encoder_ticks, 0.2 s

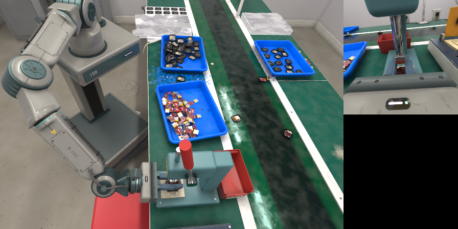R joints 57 87 47 68 -133 -47 -133, 733 -170 70, 69 70 -18, 71 -71 0, 18. Torso joints 520. Camera 823 -370 696, -36 50 -79, 76 65 6
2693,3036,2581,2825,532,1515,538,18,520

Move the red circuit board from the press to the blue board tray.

2720,3028,2585,2844,518,1509,542,12,519
